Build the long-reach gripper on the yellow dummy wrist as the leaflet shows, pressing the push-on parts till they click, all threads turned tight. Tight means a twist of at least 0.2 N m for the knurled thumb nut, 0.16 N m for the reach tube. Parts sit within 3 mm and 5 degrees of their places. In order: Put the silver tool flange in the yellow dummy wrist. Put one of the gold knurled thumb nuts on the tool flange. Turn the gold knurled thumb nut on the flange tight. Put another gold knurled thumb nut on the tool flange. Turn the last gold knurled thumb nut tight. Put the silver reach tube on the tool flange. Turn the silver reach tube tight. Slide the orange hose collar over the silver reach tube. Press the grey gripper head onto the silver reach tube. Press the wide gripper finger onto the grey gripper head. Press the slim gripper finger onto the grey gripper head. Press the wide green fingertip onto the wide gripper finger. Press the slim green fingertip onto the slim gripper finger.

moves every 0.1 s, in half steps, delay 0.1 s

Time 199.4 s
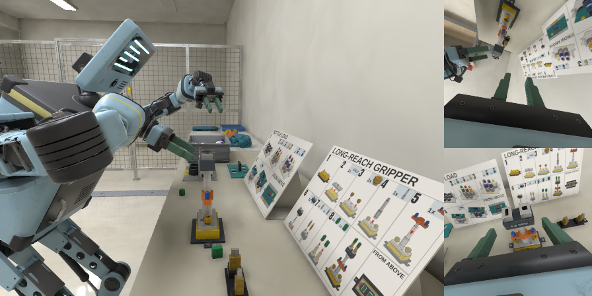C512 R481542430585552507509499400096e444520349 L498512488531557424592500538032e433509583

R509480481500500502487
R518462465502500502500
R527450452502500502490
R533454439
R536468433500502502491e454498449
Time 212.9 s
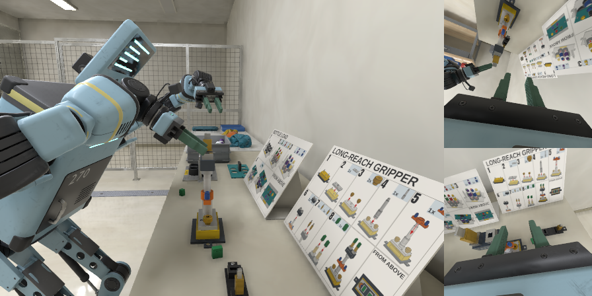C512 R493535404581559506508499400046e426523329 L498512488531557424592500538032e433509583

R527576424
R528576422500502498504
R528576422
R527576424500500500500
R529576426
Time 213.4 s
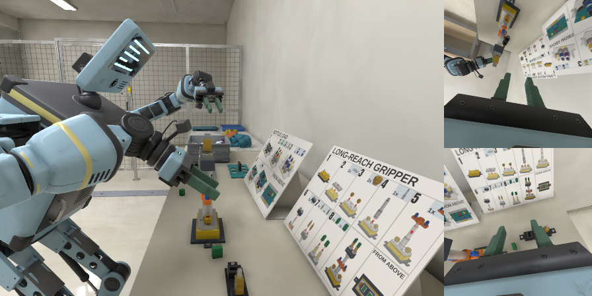C512 R501555384581559506508499400053e410534319 L498512488531557424592500538032e433509583

R529576428
R527574436e475514492
R526568446e485512495
R519550459e494506499
R511534473500502500500e496508499
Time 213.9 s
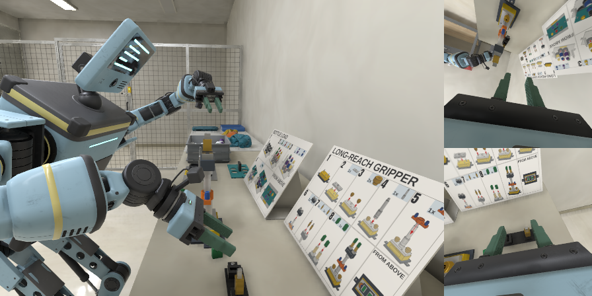C512 R510576365580559507508500400053e402539316 L498512488531557424592500538032e433509583

R506512489
hold
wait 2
R500500500
hold
R502506500
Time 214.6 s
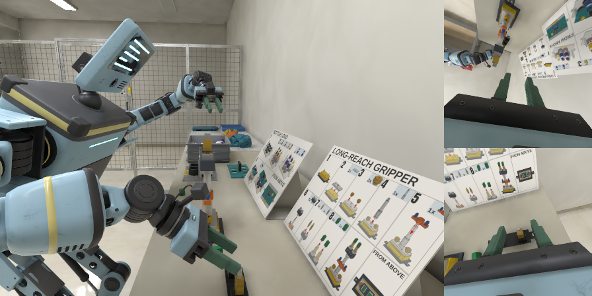C512 R511579363581559506508500400053e402540316 L498512488531557424592500538032e433509583

R504514503500498500497
R507528505
R511540504500498500492
R513548504500498500500
R514548502500498500494
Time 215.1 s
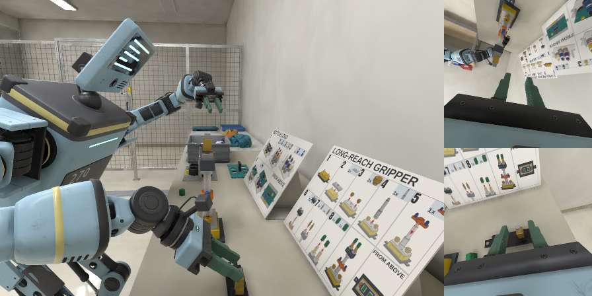C512 R513586364581559507509500400042e404542316 L498512488531557424592500538032e433509583

R510542500
R508534499
R506522501
R504512501
R502504500
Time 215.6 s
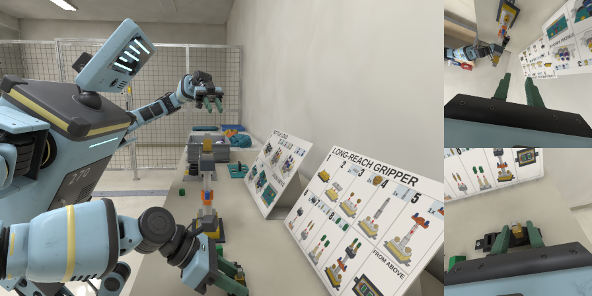C512 R515595364580559508510500400036e407547318 L498512488531557424592500538032e433509583

R500502500
hold
R500500500500500500465
hold
hold
hold
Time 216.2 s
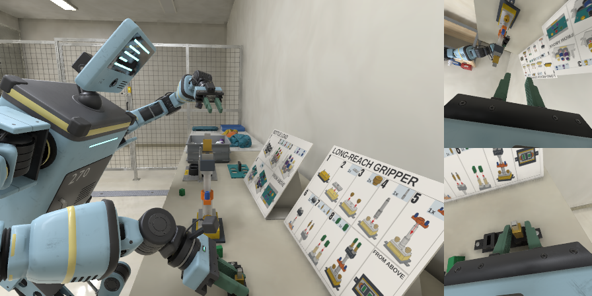C512 R515595364580559508510500400022e407547318 L498512488531557424592500538032e433509583

hold
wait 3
R500492500
R500484500
R500468502e497482495
R497454504e499476496
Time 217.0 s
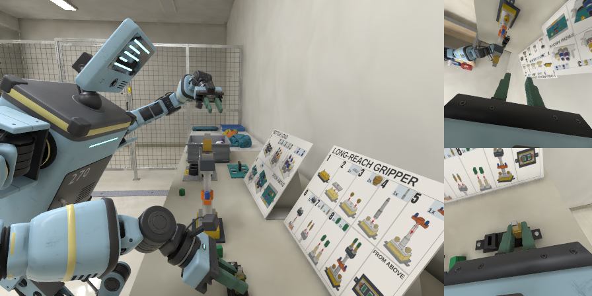C512 R515594364580559508510500400015e407546318 L498512488531557424592500538032e433509583

R494442513
R488434524
R483424540
R477420553
R473418560e517474505
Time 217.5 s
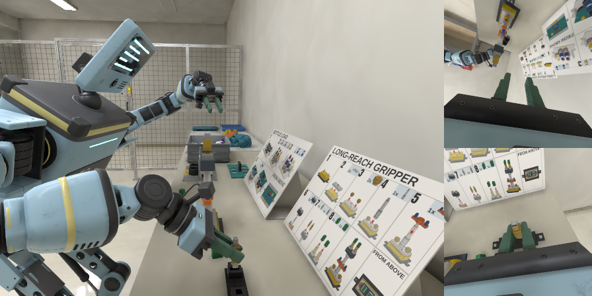C512 R512576371581559508510500400015e407540318 L498512488531557424592500538032e433509583

R471418562502500500500e525470510
R471420564e527472511
R470420566e534472516
R470422568e539470519
R470424568e546468526
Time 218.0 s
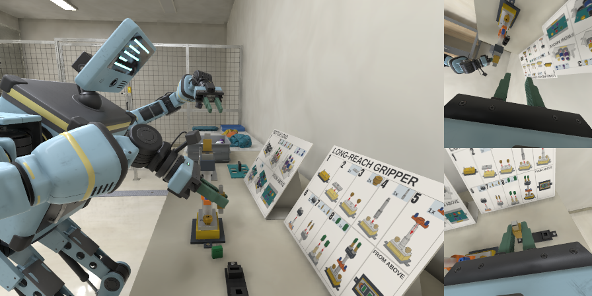C512 R504556385581559508509500400015e413534320 L498512488531557424592500538032e433509584

R468424570e549464531
R468424570e551456535
R468432566e546456538
R473442560
R480458545
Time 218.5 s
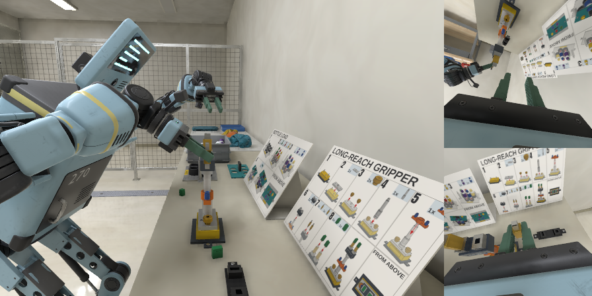C512 R496536403581559507509500400015e425523328 L498512488531557424592500538032e433509583

R487472528
R494488511
R497496504
hold
hold
R504500513
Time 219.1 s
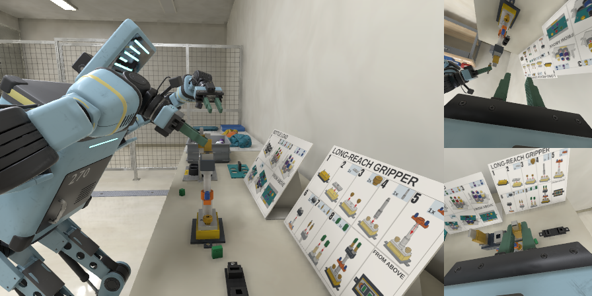C512 R492529410581559507509500400015e430519333 L498512488531557424592500538032e433509583

R505502527500502502500
R510502548
R511502563
R510508559e538486549
R508512546498500502500
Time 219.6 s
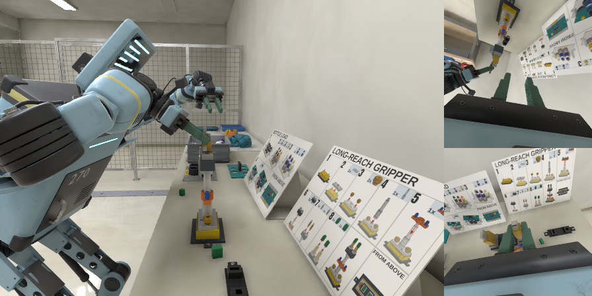C512 R494530419580560507508500400015e438517341 L498512488531557424592500538032e433509583

R506512525
R503514509
R500512500
R498510498
R500508500
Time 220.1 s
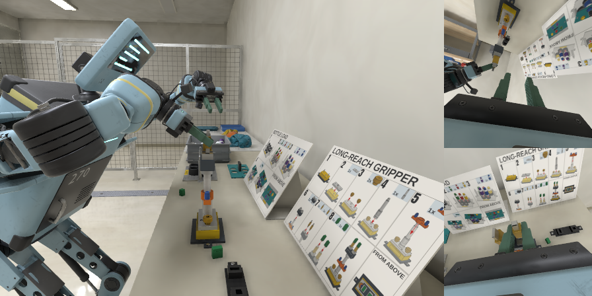C512 R495533426580560506508499400015e442517347 L498512488531557424592500538032e433509583

R500508500
hold
R500502500
hold
hold
R500504500
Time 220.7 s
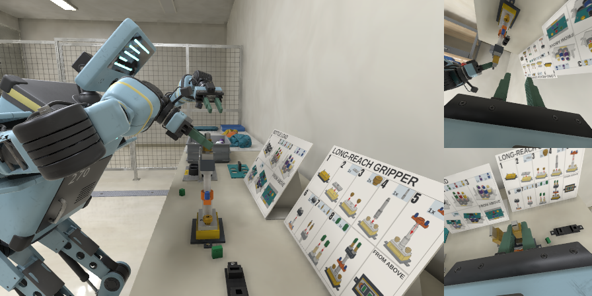C512 R495535426580560506508499400015e442518347 L498512488531557424592500538032e433509584

R500508500
R502514500
R504516501
R506518501
R506524501
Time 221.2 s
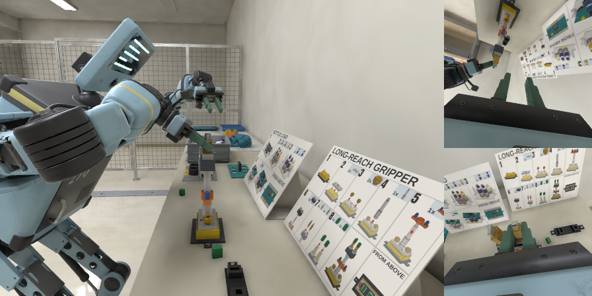C512 R495536426580560506508499400015e442519346 L498512488531557424592500538032e433509583

R508528501
R510530502
R510530502
hold
R506526501
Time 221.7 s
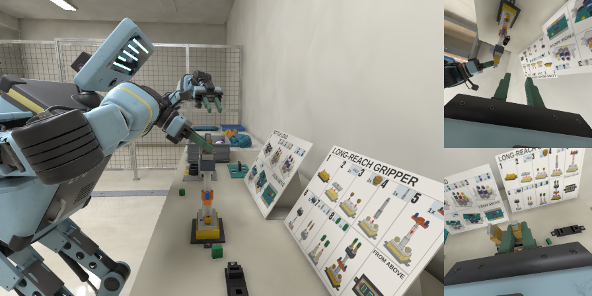C512 R495537426581558506508499400016e442520346 L497512488531557424592500538032e433509583

R504520503499500504500
R502512502
R498506502
R496500501498500502500
R496496501
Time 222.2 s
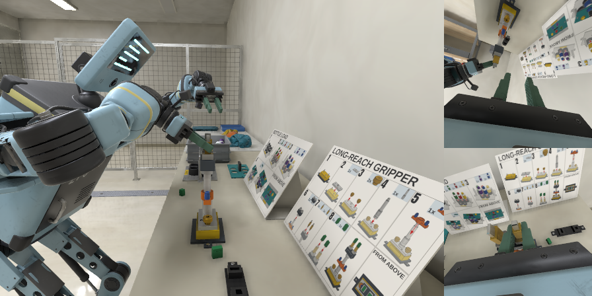C512 R495537426581558506508499400015e442520346 L498512488531557424592500538032e433509584

R496496501
R496496501
hold
hold
R496494501
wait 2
R496496499
R498500500500500500514
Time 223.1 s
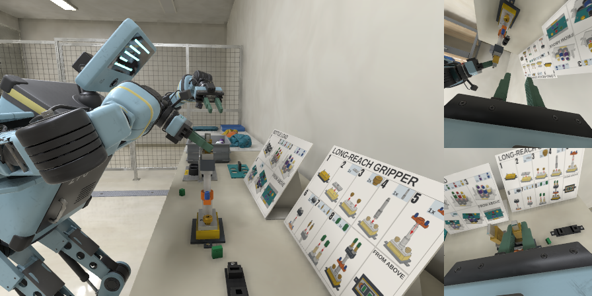C512 R495537426581559506508498400015e442519347 L498512488531557424592500538032e433509583

hold
hold
hold
R498500500
R490494500
R480486499
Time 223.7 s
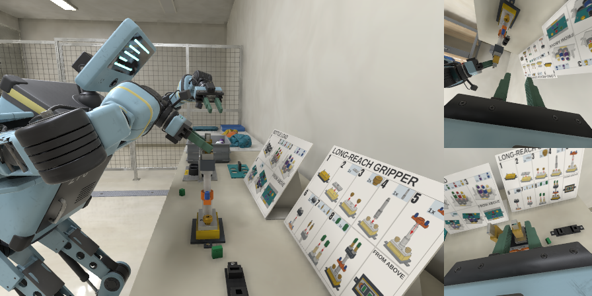C512 R495537426581559506508498400029e442519346 L498512488531557424592500538032e433509583

R468476499e491476494
R460470497
R464474498
R476482500
R488490500
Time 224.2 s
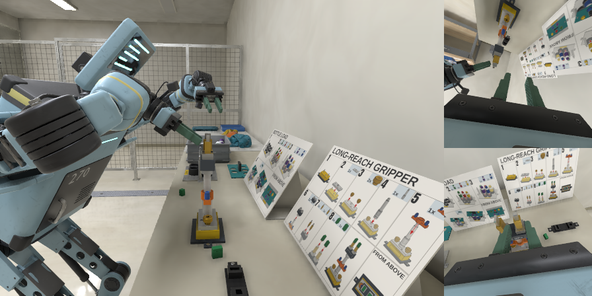C512 R487531425581558506508498400029e440514346 L498512488531557424592500538032e433509584

hold
hold
hold
R498506487500498500503
R497512471502496500510
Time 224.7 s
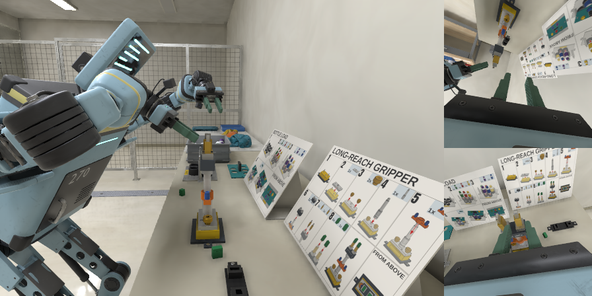C512 R485530425581558506508498400029e440513346 L498512488531557424592500538032e433509584

R496526451502492500500
R499538435500490500507
R504558428500490500500
R512574431500490500504e421554428
R520586441500490500500
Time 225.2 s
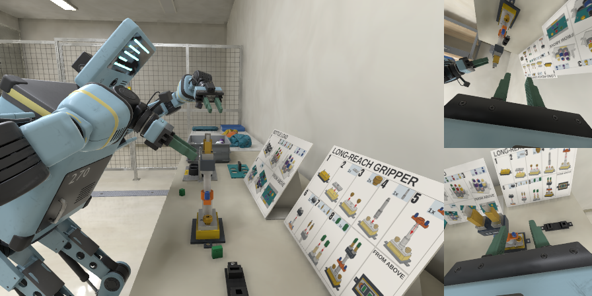C512 R485540410580559512516499401051e428523331 L498512488531557424592500538032e433509584

R525592451500490500500
R525600464500492500500
R525602474500494500500
R527606482500494500500e479542490
R526606488500494500503e490536498
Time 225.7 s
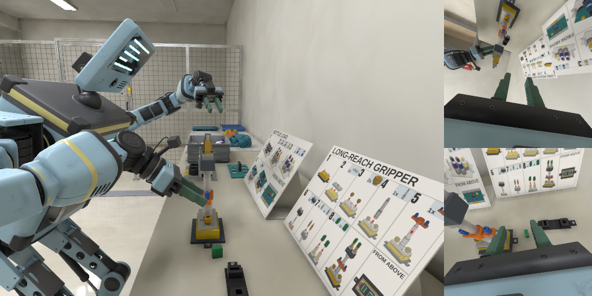C512 R493569399578559519524499403050e413540320 L498512488531557424592500538032e433509584

R524600490500494500500
R522590492
R515566494502498500500
R509542497502498500500
R504520499
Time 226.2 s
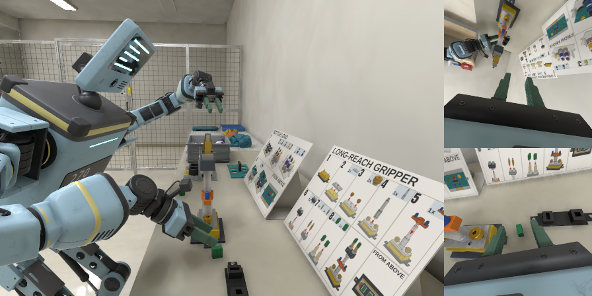C512 R498589398578559523527501404053e412548321 L498512488531557424592500538032e433509583

hold
hold
hold
R502506500498500500497
R506514503498498500488
R511526506
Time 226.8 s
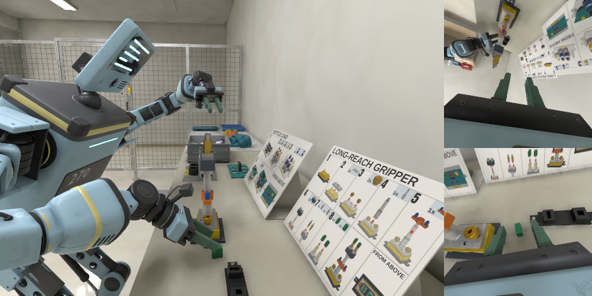C512 R498591398578559522528500404045e412548321 L498512488531557424592500538032e433509583

R515532509500498500493
R513534508e514512511
R511532504
R510520502
R504512501
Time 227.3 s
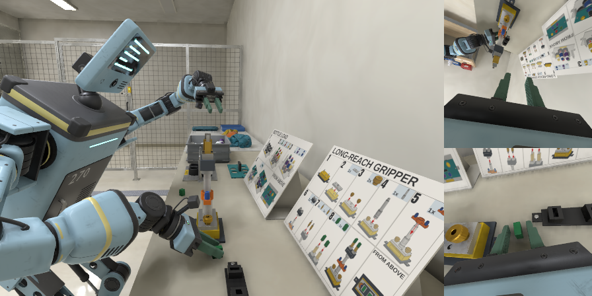C512 R502599400577559523529500404034e416552324 L498512488531557424592500538032e433509583

R502504500
R500502500500500500497
R500500500500500500497
R500500500500500500469
hold
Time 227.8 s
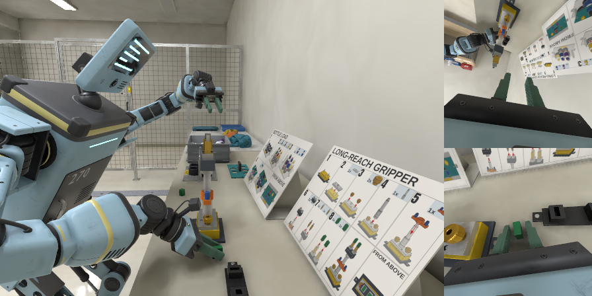C512 R502600400577559523529500404025e416553324 L498512488531557424592500538032e433509583

R500500500
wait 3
R500492500
R500482500
R498464502
R493446503500502500500
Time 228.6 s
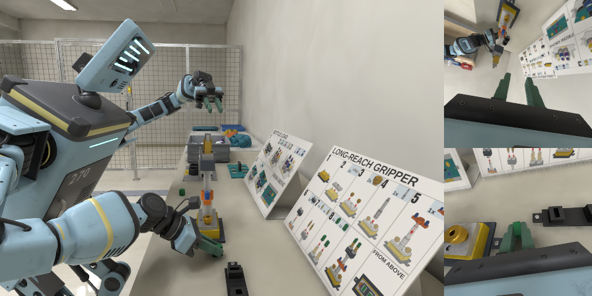C512 R502598400577559523529500404014e416552324 L498512488531557424592500538032e433509583

R485426507e501466494
R480412511500502500500e503458494
R476404512500504500500e503458494
R471400513500504500500e505458497
R471398513500504500500e506458499
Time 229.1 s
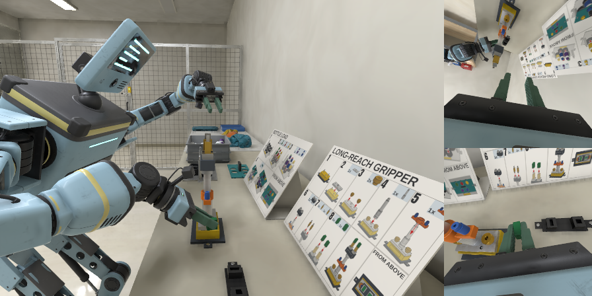C512 R497576402578559521527500404014e416541322 L498512488531557424592500538032e433509583

R471398513500504500500e510456504
R471398513502504500500e513454508
R471400513502504500500e514452511
R471400517500504500500e518446513
R470402521500506500500
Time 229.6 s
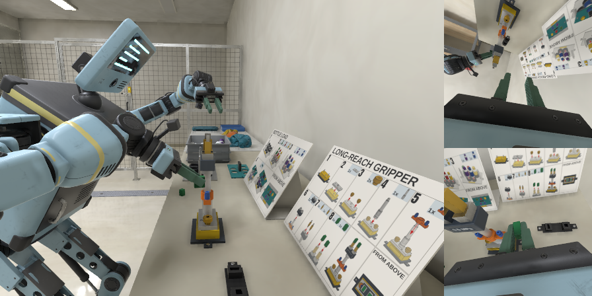C512 R490551405579559519523500403014e418531323 L498512488531557424592501538032e433509583

R469416537500506502500
R472432554500506502500
R477446573500508500500
R485456587500508500500e573442584
R498462593500508500500e569440595
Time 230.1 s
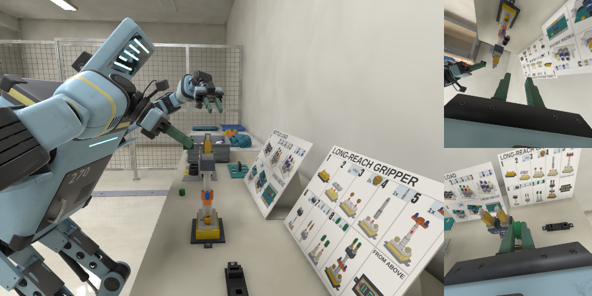C512 R482530416579559514517500402014e430517334 L498512488531557424592500538032e433509584

R508468595500508500500e562448600
R517472590500508500500
R519476580500508500500
R514482559
R510490538500502498500
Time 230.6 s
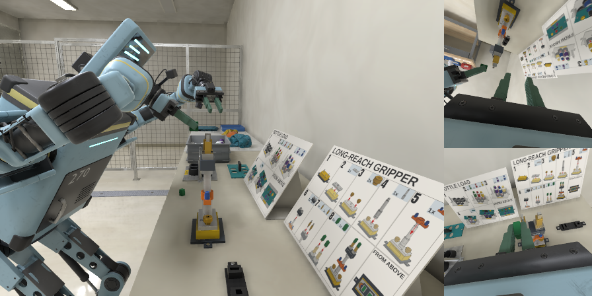C512 R484521442580559507509499400014e447504363 L498512488531557424592500538032e433509583

R505494517
hold
hold
hold
R507500493
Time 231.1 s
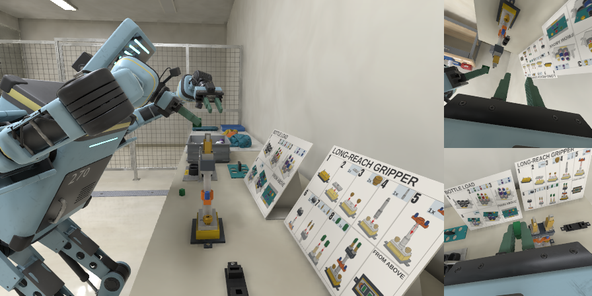C512 R485520445581559507509500400014e447503365 L498512488531557424592500538032e433509583

R515502484500500502500
R527502470
R535504461500500502500
R532508465500500502500
R527510472
